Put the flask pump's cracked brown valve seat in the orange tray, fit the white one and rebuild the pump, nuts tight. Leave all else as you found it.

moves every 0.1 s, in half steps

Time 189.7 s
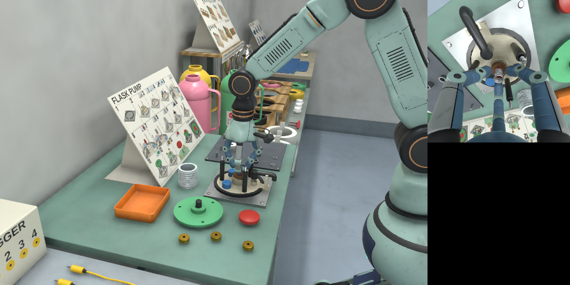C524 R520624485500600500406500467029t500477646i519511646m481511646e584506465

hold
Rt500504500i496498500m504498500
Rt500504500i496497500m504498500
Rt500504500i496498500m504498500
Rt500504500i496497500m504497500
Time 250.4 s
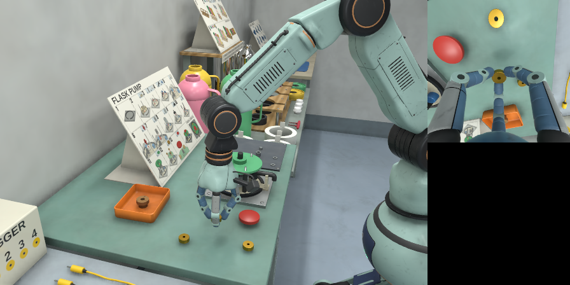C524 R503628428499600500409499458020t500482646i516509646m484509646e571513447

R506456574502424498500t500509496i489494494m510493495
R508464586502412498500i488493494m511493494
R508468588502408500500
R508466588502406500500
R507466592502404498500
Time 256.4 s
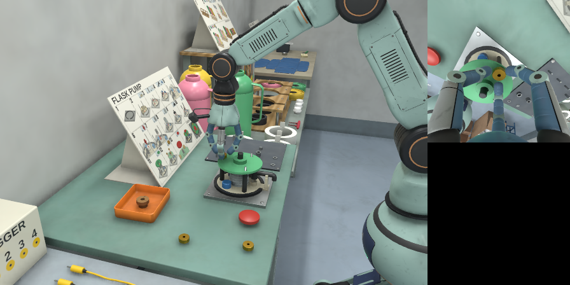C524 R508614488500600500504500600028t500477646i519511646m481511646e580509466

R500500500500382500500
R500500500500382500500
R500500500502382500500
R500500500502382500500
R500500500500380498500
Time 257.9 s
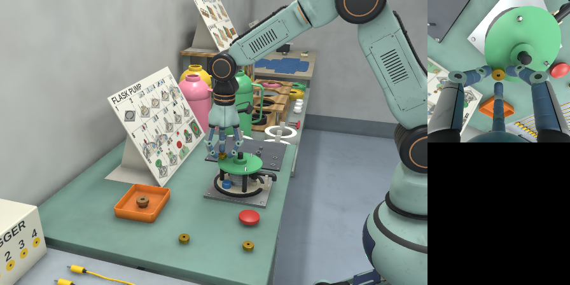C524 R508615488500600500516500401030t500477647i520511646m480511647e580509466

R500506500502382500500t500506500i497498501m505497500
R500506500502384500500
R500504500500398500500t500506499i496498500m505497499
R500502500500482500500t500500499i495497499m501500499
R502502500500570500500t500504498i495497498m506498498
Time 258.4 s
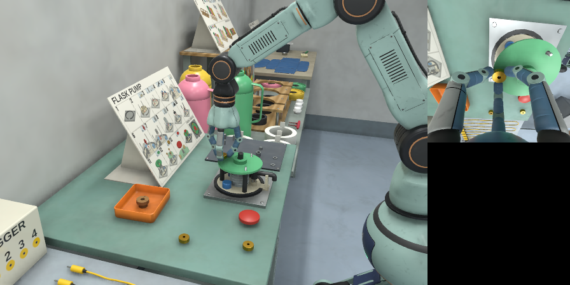C524 R508616488500600500569500427023t500481647i517509647m482510647e579509466

R502500500500608500500t500509496i491495495m511495495
R500500500500618500500t500513495i486493493m515491492
R498500500500618500500m514490492
R500500500500616500500i486494493m513489492
R500500500498618502500
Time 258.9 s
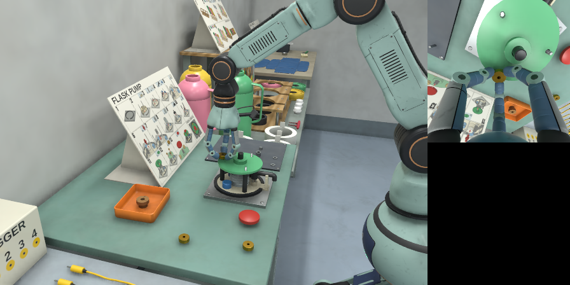C524 R508616488500600500477500403020t500483647i516508646m485510646e579509466

R500500500498618502500
R500500500500618500500
R498500500500618500500
R498500500498620500500i486495493m512488493
R500500500498618502500
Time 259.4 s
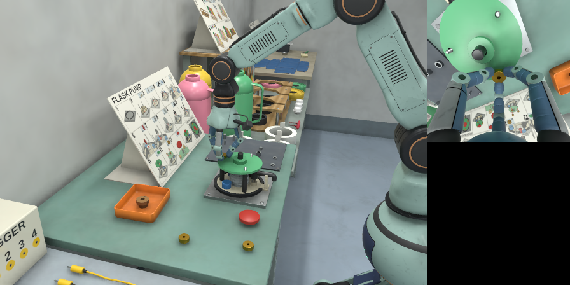C524 R508616488500600500403500477020t500483647i516509646m485510646e579509466

R500500500500618502500
R500500500500616500500
R500500500498618500500
R500500500498620500500
R500500500500618502500
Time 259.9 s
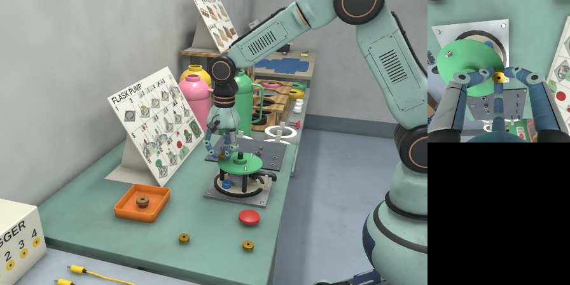C524 R508616488500600500446500584020t500483647i515509646m484509647e579509466

R500500500500618502500
R500500500500618500500
R500500500500618500500
R502500500500616502500
R502500500500620502500
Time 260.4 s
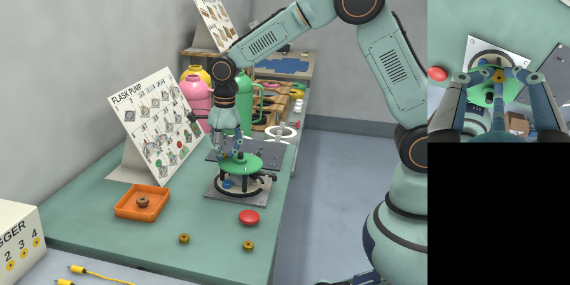C524 R508616488500600500542500591020t500483647i515509646m484509647e579509466

R500500500498618500500
R500500500498618500500t500509496i490495495m510491494
R500500500500618500500t500503499i497498499m503497499
R500500498500610500500t500499500i501501500m499500500
R500500498500568500500t500497500i503502500m497501500
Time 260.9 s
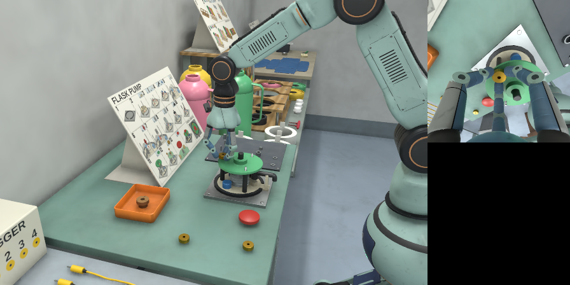C524 R508616488500600500600500499023t500481647i518510647m483510647e579509466

R500500500500524500500t500496500i503503500m496502500
hold
Rt500498500i501501500
R500500500502492500500t500499500
R500498500502450500500
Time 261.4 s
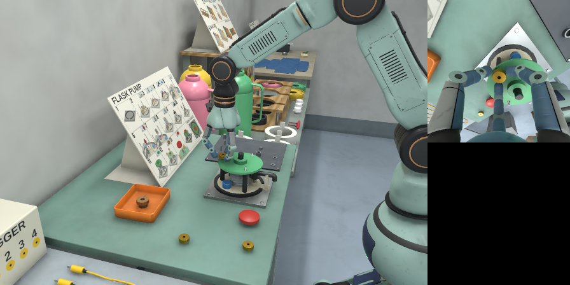C524 R508616488500600500600500501030t500478647i520512647m479512647e579509466

R500494500500406500500m501500500
R500492500500386500500
R500494500500384500500
R500496500500382500500
R500498500500382498500
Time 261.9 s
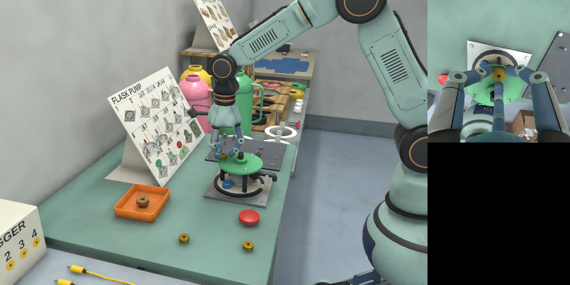C524 R508614488500600500547500588029t500478647i520512647m480512647e580509466

R500498500502382498500
R500500500500382500500
R500500500500382500500
R500500500500382500500
R500500500500382500500
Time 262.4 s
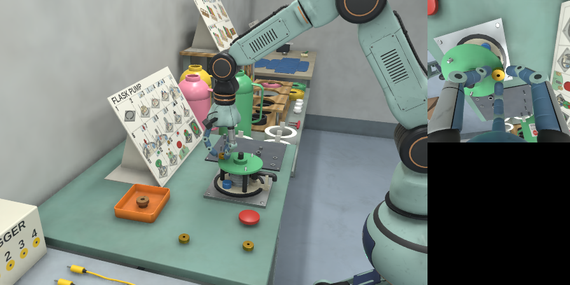C524 R508614488500600500450500587029t500478647i520512647m480512647e580509466

R500500500502382498500
R500500500502384498500
R500500500500384500500
R500500500500382500500
R500500500500382498500
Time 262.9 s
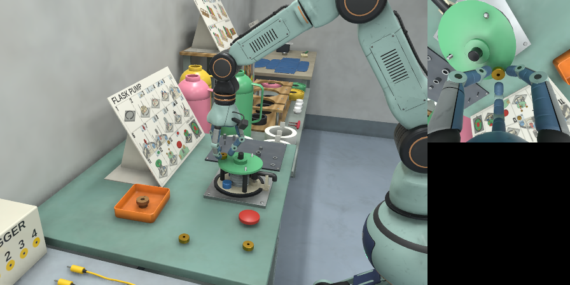C524 R508614488500600500402500483029t500478647i520512647m480512647e580509466

R500500500502382498500
R500500500502384500500
R500500500500382500500
R500500500500382498500
R500502500500382498500
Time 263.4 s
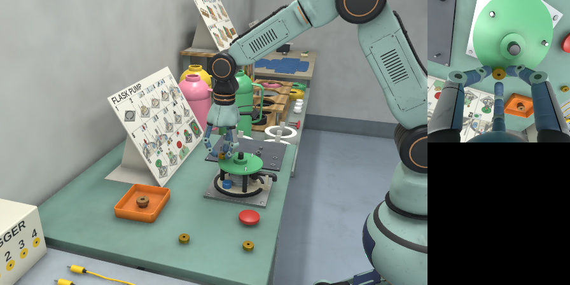C524 R508614488500600500472500404029t500478647i520512647m480512647e580509466

R500504500500384500500
R500506500500382500500
R500506500502382500500t500506500i496497500m505497500
R500506500502382500500
R500504500500398500500t500506500i496497500m505497500
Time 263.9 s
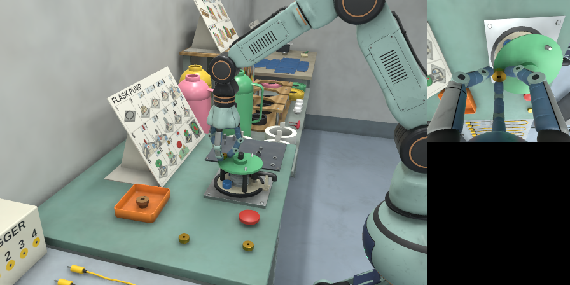C524 R508616488500600500566500425023t500481647i518511647m483510647e579509466

R500502500500480500500t500502499i498498499m503498499
R500502500500570500500t500506497i493495496m508496496
R500502500500610502500t500510495i487492493m513492493
R500502500500618502500t500512494i485493492m514491492
R500500500498618500500m513491493
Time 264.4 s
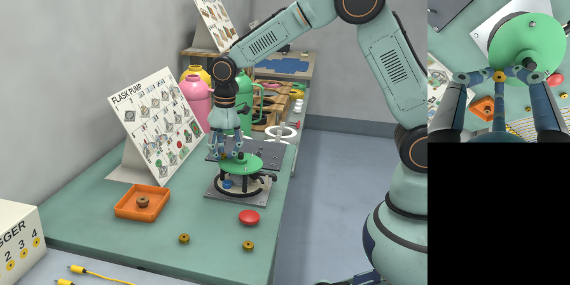C524 R508616489500600500511500401020t500483646i517509646m485510647e579509466

R500500500498618500500i486494493m512491493
R500500500500618500500
R500500498500616500500
R498500498500620500500
R498500500500620502500
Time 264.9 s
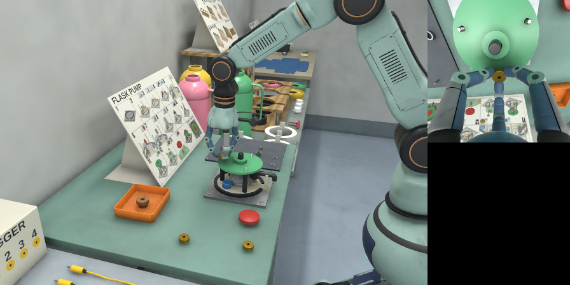C524 R508616488500600500415500447020t500483646i517509646m485509647e579509466

R500500500498618502500
R500500500498618502500
R500500500498618500500
R500500500500620500500
R500500500500620500500
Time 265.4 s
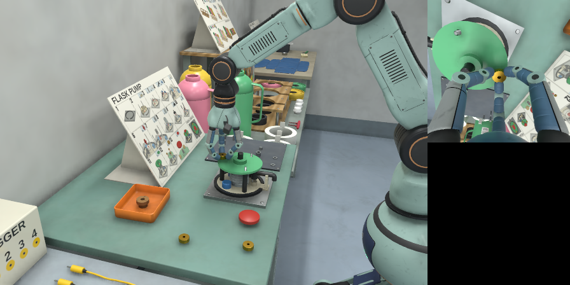C524 R508616488500600500415500553020t500483646i517509646m485509647e579509466

R500500500500616502500
R500500500500618502500
R500500500498620500500i486495493m512491492
R500500500498618500500
R500500500500616502500
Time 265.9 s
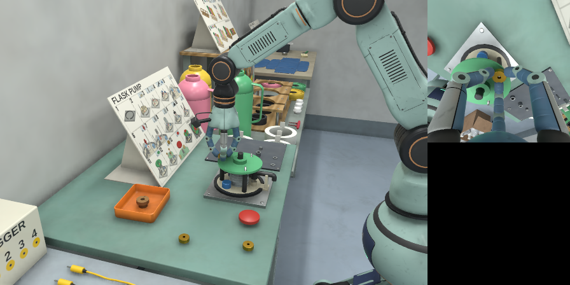C524 R508616488500600500509500600020t500483646i516510646m485509646e579509466

R500500500500618502500
R500500500500620500500
R500500500500620500500
R500500500500620500500t500508496i490495495m509493495
R500500500500618502500t500503499i496498499m503497499
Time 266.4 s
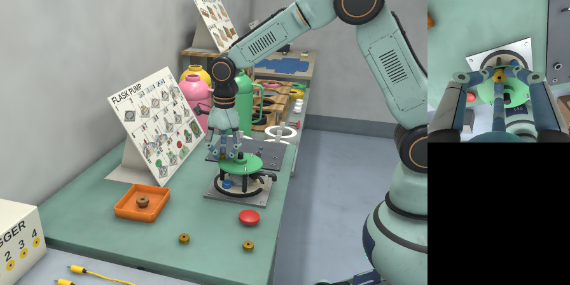C524 R508616488500600500589500545020t500483646i516510646m485509646e579509466

R500500500500602502500t500499500i501501500m499501500
R500496500500518500500t500497500i503502500m497501500
R500494500500432498500t500497500m497501500
R500494500500390498500
R500494500500382500500t500498500m499501500
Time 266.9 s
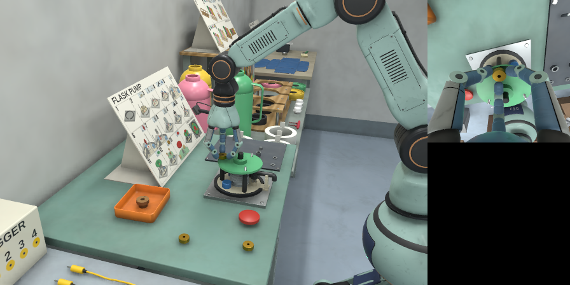C524 R508615488500600500581500559027t500479647i519511646m481511647e579509466

R500494500500382500500
R502496500500382500500
R500500500500384500500t500499500m499500500
R500500500500384500500
R500500500502382498500
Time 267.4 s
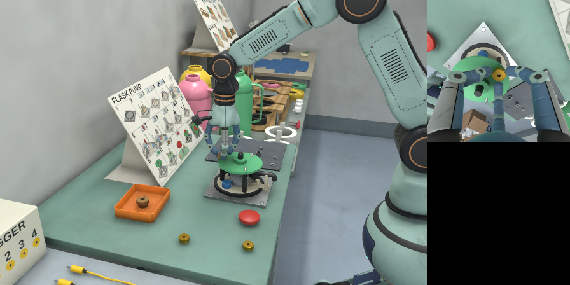C524 R508615488500600500493500600029t500477646i519512646m481511646e580509466

R500500500502382498500
R500500500500382500500
R500500500500384500500
R500500500500382500500
R500500500500382498500
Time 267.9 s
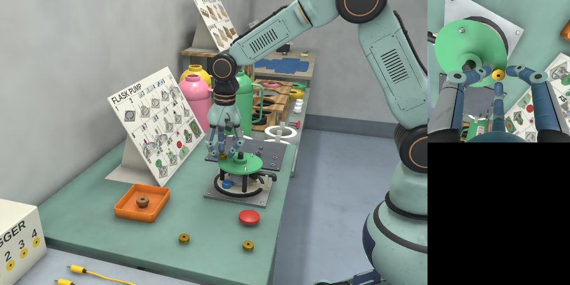C524 R508615488500600500408500538029t500477646i519512646m480511646e580509466

R500500500502380498500
R500500500502382500500
R500500500500384500500
R500500500500382498500
R500500500502382498500
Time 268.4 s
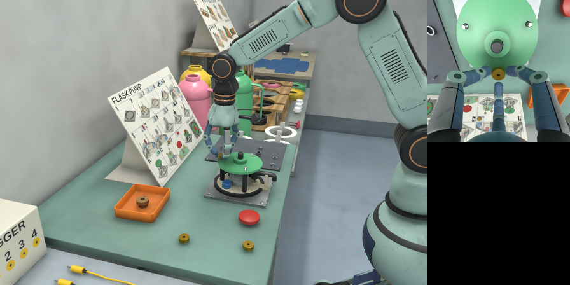C524 R508615488500600500433500425029t500477646i519512646m480511646e580509466

R500502500500382500500
R500502500500382500500
R500504500502382500500
R500504500502382500500
R500506500500380500500t500505500i497498500m504498500
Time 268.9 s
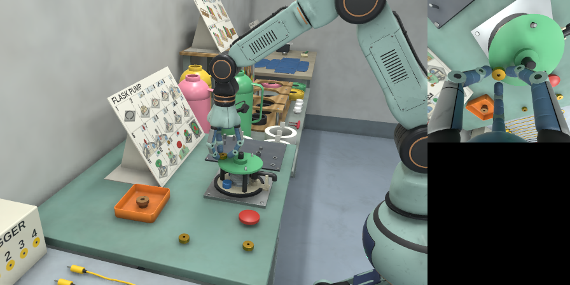C524 R508615488500600500527500404029t500477646i519512646m480511646e580509466

R500506500500382498500
R500506500502392500500t500505500i497498500m504498500
R500502500500432500500t500499500i501500500m504498500
R500500500500476500500t500503499i497498499m504498499
Rt500507497i492495496m508496496
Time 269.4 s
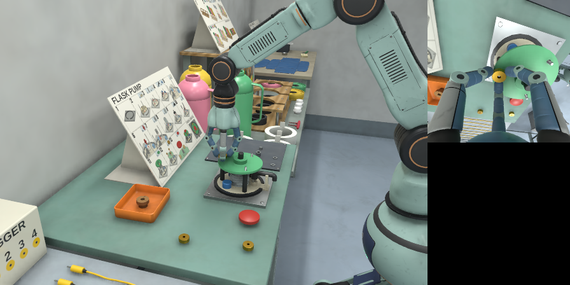C524 R508616488500600500585500448022t500481647i518510646m484509647e579509466

R500500500t500509496i490494495m509495494
R500500500500508500500m509495495
R500500500500548500500t500507497
R500498500500594500500
R500498500500614502500t500508497i490495495m510494495
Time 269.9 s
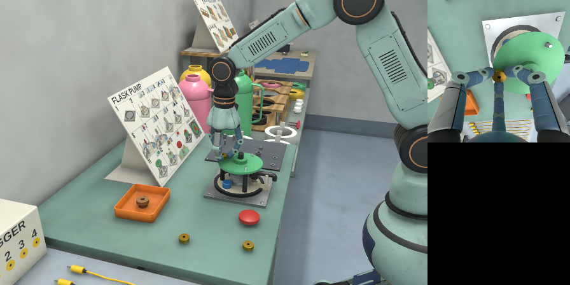C524 R508616488500600500552500415020t500482646i517510646m485509646e579509466

R500500500500620502500t500509496i488494494m511493494
R500500500498618500500t500510496i487493494m512492494
R500500500498618500500
R500498500500618500500
R500498498500618500500
